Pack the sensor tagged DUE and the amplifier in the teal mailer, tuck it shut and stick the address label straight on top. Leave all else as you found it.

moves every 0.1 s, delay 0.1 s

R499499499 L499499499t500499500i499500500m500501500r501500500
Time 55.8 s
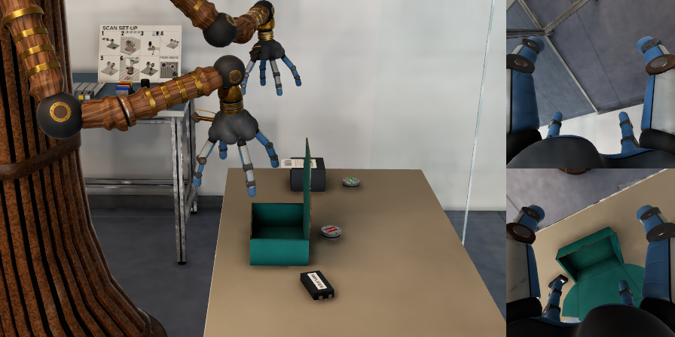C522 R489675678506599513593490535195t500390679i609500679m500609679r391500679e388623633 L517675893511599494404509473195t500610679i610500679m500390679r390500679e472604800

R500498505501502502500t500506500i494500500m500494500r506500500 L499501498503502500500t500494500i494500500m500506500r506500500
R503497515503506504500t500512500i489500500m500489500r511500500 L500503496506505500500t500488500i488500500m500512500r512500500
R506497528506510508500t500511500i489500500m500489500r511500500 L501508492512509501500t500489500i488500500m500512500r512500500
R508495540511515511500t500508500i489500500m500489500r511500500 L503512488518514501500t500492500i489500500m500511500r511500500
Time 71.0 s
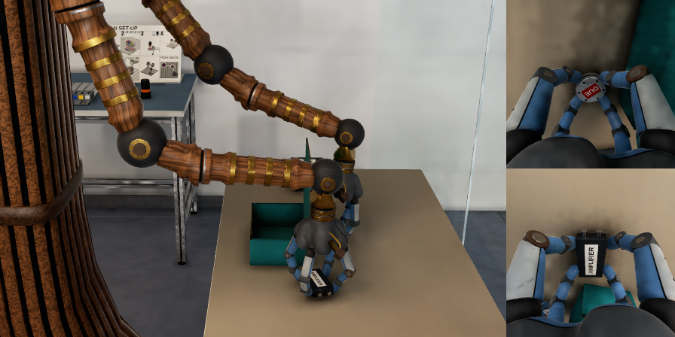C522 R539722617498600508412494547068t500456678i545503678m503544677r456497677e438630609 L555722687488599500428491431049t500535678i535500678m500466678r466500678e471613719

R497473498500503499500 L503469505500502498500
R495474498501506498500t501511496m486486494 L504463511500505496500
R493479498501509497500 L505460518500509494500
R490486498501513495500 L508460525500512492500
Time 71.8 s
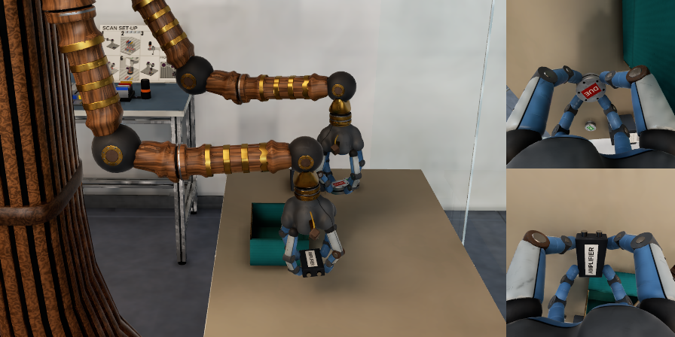C522 R534707616511599510428501570068t500456678i545503678m503544677r456497677e422635611 L562691702506600500413505451049t500535678i535500678m500466678r466500678e457623731

R488493498502517493500 L500464528500515490500
R487493498502517494500 L489469523500514490500
R487493498502517494500 L476475517500514490500i480502490r518501492
R487493498501516493500 L464480512500515489500
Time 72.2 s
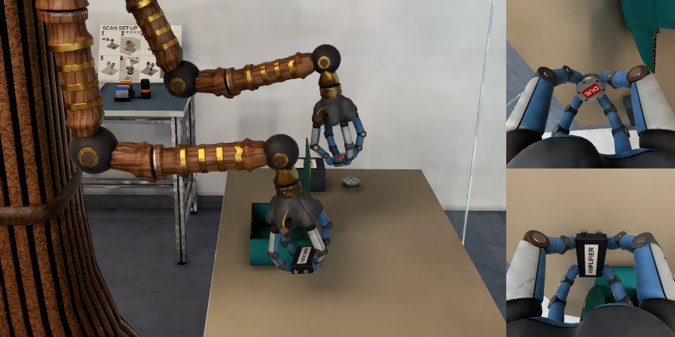C522 R530704615523597509450504586068t500456678i545503678m503544677r456497677e409636614 L562676714521598495406519472049t500535678i535500678m500466678r466500678e446628737

R487493498501516493500 L455484508500515490500
R488493498502517494500 L450486506500515491500
R488494498503517495500 L450488505501515493500
R489494499503517495500 L452490504503515495500
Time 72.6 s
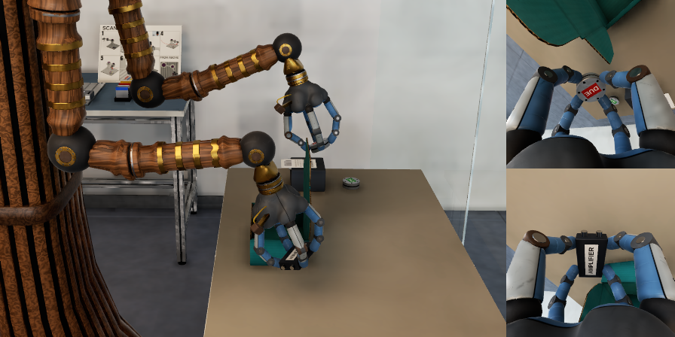C522 R525701614534594504474506596068t500456678i545503678m503544677r456497677e396637617 L544668718535593488406535494049t500536678i535501678m500467678r466501678e421635735

R489493499504517496500 L458495498506516498500
R489493498505517499500 L464502489507516500500
R489493498506517500500 L473511478508516500500
R490493498507517500500 L480520469508517501500
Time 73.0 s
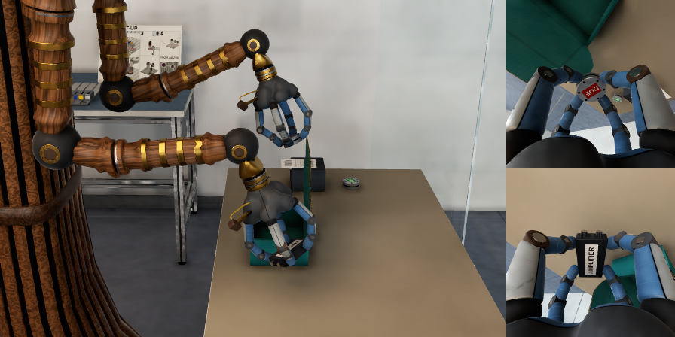C522 R520699613539592500501500600068t500456678i545503678m503544677r456497677e389636619 L525666717537592486410539519049t500536678i535501678m500467678r466501678e402637731

R489494498507517500500 L485526463508517501500
R488493498507516500500 L487528461508516501500
R488493498507516500500 L488528460508516500500
R489492498507517500500t501511495m485486494 L488528460508516500500
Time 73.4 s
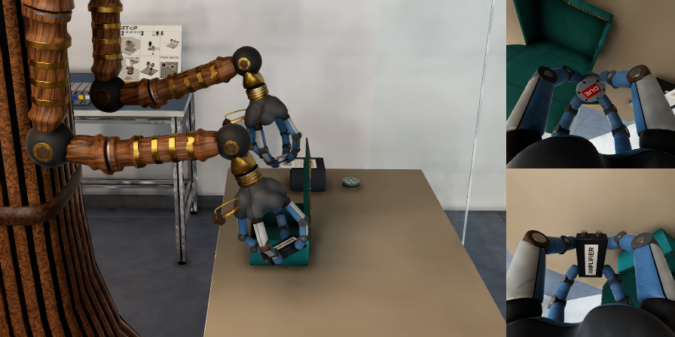C522 R516696612539592499527489596068t500456678i545503678m503544677r456497677e384635621 L518677702533594489418534547049t500536678i535501678m500467678r466501678e396636730

R488493498506517501500t501511495 L488525464507515500500
R489493499506516501500t501511495 L490521469505513500500t500487494m500516493
R490493499507516500500t501511496 L493515478503510500500
R490493498507516500500e493499500 L496508488502506500500
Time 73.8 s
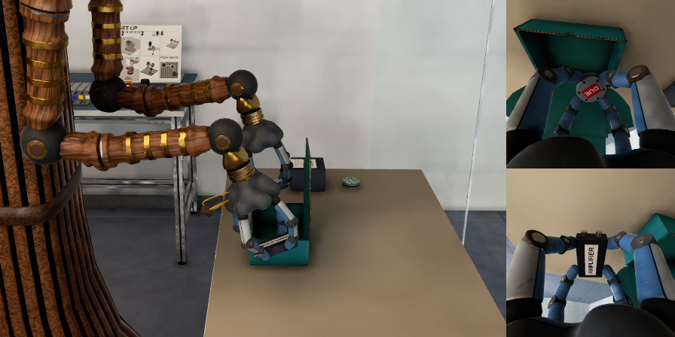C522 R511693611538592498551480584068t500456677i545503678m503544677r456497677e381635624 L514689686530595492431527567049t500536678i535501678m500467678r466501678e397637730

R491494499505512500500e494499498 L497502495
R494496499503508500500t501511496
R496497499502505500500t501511496
Rt501511496
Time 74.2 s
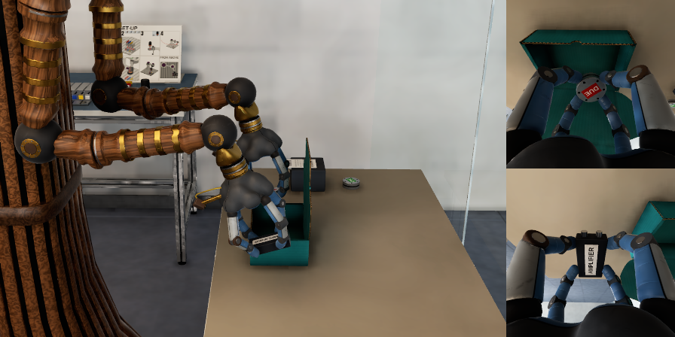C522 R508691610538592499565474571068t500456677i545503678m503544677r456497677e378634624 L513691682530595493435526572049t500536678i535501678m500467678r466501678e398637730

Rt501511496
Rt501511496
Rt501511496
Rt501511496
Rt501511496 L499499500
Rt501511496 L500500500
R499500500t501511496
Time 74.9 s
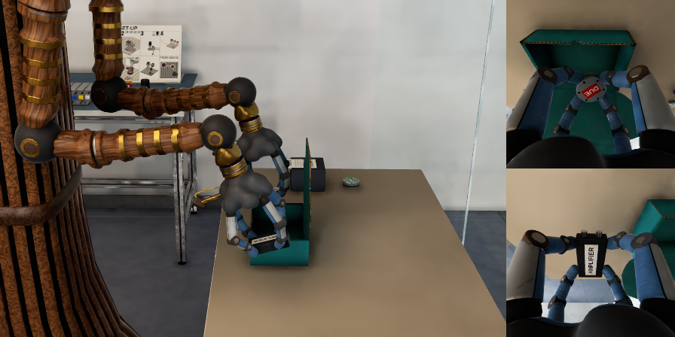C522 R508691610538592499567473569068t500456677i545503678m503544677r456497677e378634624 L513691682530595492435526571049t500536678i535501678m500467678r466501678e398637730

Rt501511496
Rt501511496
Rt501511496
Rt501511496 L499499500
Rt501511496 L501503500502500502500
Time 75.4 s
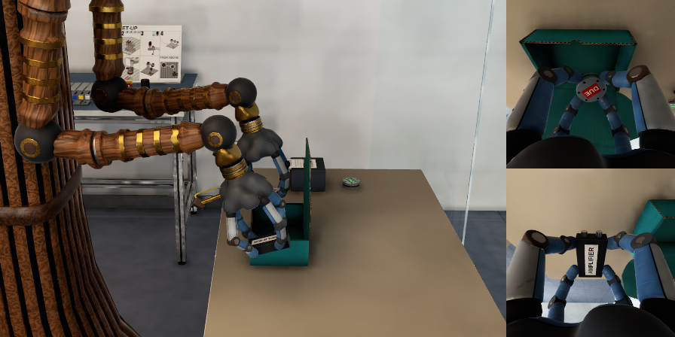C522 R508691610538592499567473569068t500456677i545503678m503544677r456497677e378634624 L513692682530595492435526571049t500536678i535501678m500467678r466501678e398637730

Rt501511496 L503508499504500505500
R499499501t501511496 L506514498506499509500
Rt501511496 L509519497507499512500
Rt501511496 L510522497508499514500
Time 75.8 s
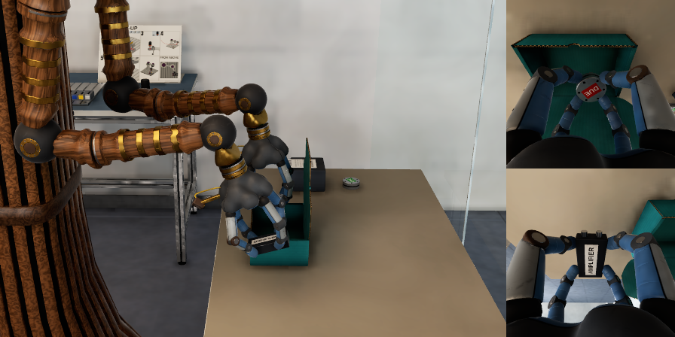C522 R507691610538592499567473569068t500456677i545503678m503544677r456497677e378634624 L515697682520598500432514572049t500536678i535501678m500467678r466501678e406637730

Rt501511496 L508524498508499513500
Rt501511496 L506524500506499510500
Rt501511496 L503524501504500507500
Rt501511496 L500524502502500504500
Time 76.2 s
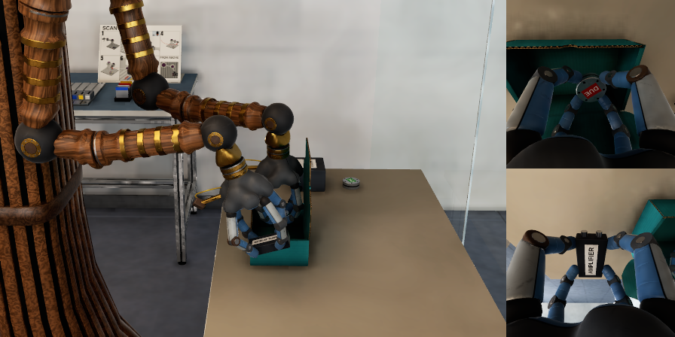C522 R508691610538593499567473569068t500456677i545503678m503544677r456497677e377634624 L518709681502599511430494572049t500536678i535501678m500467678r466501678e426634728

Rt501511496 L498523503
Rt501511496 L497520503
Rt501511496 L498516503
Rt501511496 L499510502
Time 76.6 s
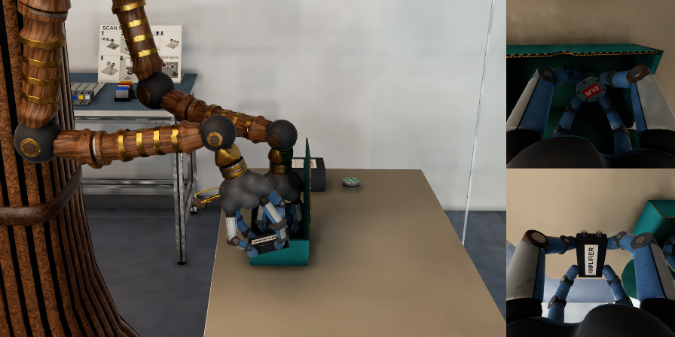C522 R507691610538592499567473569068t500456677i545503678m503544677r456497677e377634625 L518719682500599512431491571049t500536678i535501678m500467678r466501678e430633728

Rt501511496 L499506501t500490496i486502494m501511495r513501495
Rt501511496 L499502500t500497499i496501499m500503499r504500499
Rt501511496 Lt500501500i501500500m500499500r499500500
Rt501511496 Lt500501500i501500500m500499500r499500500
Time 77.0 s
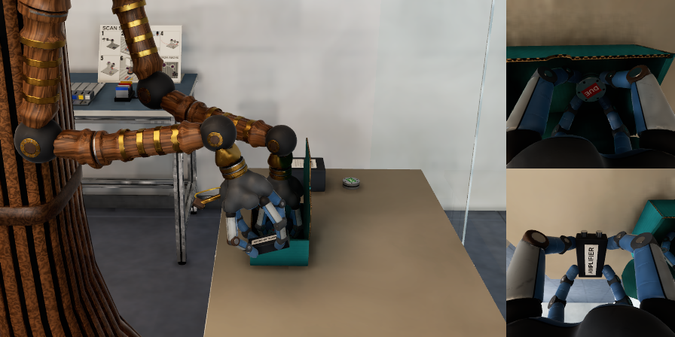C522 R508691610538592499567473569068t500456677i545503678m503544677r456497677e377634624 L518722682500599512431491572051t500536678i536501678m500466678r465501678e430633728

Rt501511496 Lt500502500i501500500m500499500r498500500
Rt501511496 Lt500502499i502500499m500498499r498500499
Rt501511496 Lt500503499i503500499m500497499r497500499
Rt501511496 Lt500501500m500497500
Rt501511496 Lt500502501i503500501m500496501r496500501
Rt501511496 Lm500496501r496500501
Rt501511496 Lt500502501i502499501
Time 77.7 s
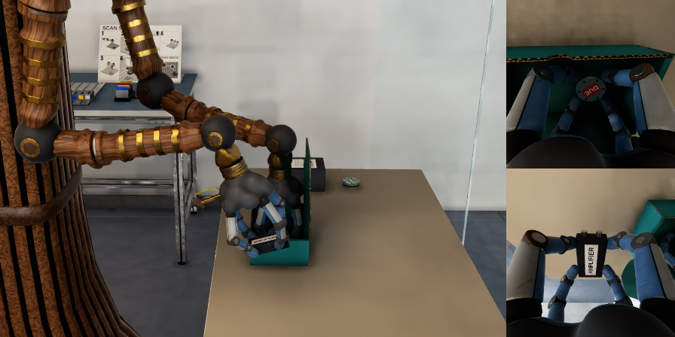C522 R507691610538592499567473569068t500456677i545503678m503544677r456497677e377634624 L518722682500599512431491572061t500541678i541501678m500460678r459501678e430633728

Rt501511496 Lm500498501
Rt501511496
Rt501511496 Lt500501500i501500500m500499500
Rt501511496 Lr499499500
Rt501511496
Rt501511496
Rt501511496
Rt501511496 L499495501
Rt501511496 L499488501
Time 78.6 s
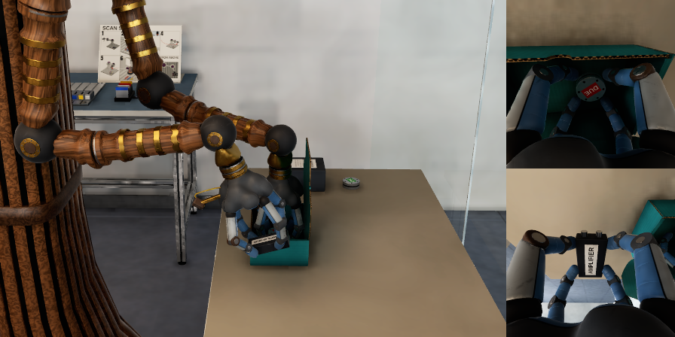C522 R507691610538592499567473569068t500456677i545503678m503544677r456497677e377634624 L518722682500599512431491572065t500543679i542500679m500458679r457500679e430633728

Rt501511496 L499479500
Rt501511496 L497470500
Rt501511496 L495461500
Rt501511496 L493457502500499500500
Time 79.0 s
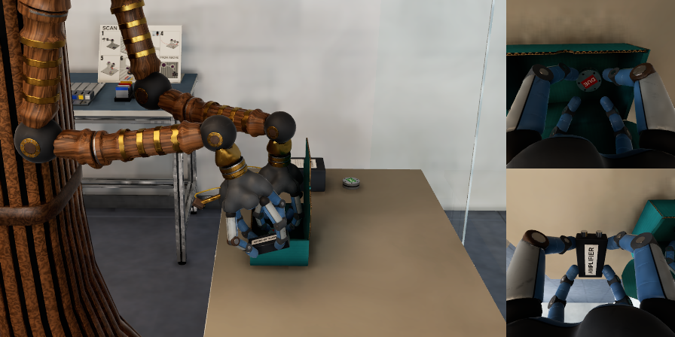C522 R508691610538592499567473569068t500456677i545503678m503544677r456497677e377634624 L517711682500599512431492572065t500543679i542500679m500458679r457500679e428634728

Rt501511496 L491459506499497500500
R499498504t501511496 L489465511497495501500t500504500i504500500m500496500r496500500
R500498513t501511496 L491475518495492501500t500509500i510500500m500490500r491500500
R502499524500500501500t501511496 L492485525493488501500t500514500i515500500m500485500r486500500
